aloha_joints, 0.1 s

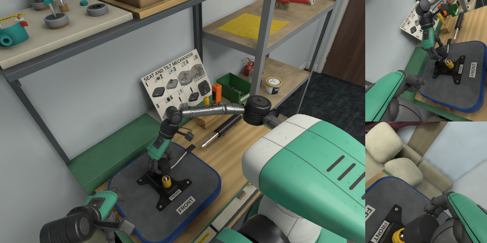R joints 95 20 -79 82 105 -68 -28, 486 82 255, -1 -2 -100, 2 100 -2, 44, tips 15 13 124, 24 73 125, 5 71 125, -10 42 56, -22 42 51. L joints 96 96 -50 115 121 -90 -16, 343 339 418, 1 0 -100, -70 71 -1, 96, tips 15 12 123, 21 -106 124, 4 -106 125, -13 -107 122, -28 -104 102. Torso joints 270. Base. Camera -8 368 1027, 55 -46 -69, -69 -72 -8
[1.668, 1.670, -0.871, 2.015, 2.115, -1.563, -0.273, 1.00, 0.015, 0.012, 0.123, 0.021, -0.106, 0.124, 0.004, -0.106, 0.125, -0.013, -0.107, 0.122, -0.028, -0.104, 0.102, 1.654, 0.340, -1.387, 1.427, 1.828, -1.190, -0.496, 0.46, 0.015, 0.013, 0.124, 0.024, 0.073, 0.125, 0.005, 0.071, 0.125, -0.010, 0.042, 0.056, -0.022, 0.042, 0.051, 0.270, 0.000, 0.000, 0.000]

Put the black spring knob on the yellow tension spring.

[1.668, 1.670, -0.871, 2.016, 2.116, -1.562, -0.272, 1.00, 0.015, 0.012, 0.123, 0.021, -0.106, 0.124, 0.004, -0.106, 0.125, -0.013, -0.107, 0.122, -0.028, -0.104, 0.102, 1.611, 0.336, -1.402, 1.440, 1.798, -1.150, -0.505, 0.30, 0.017, 0.043, 0.118, 0.022, 0.058, 0.121, 0.005, 0.057, 0.120, -0.010, 0.042, 0.056, -0.022, 0.042, 0.051, 0.270, 0.000, 0.000, 0.000]
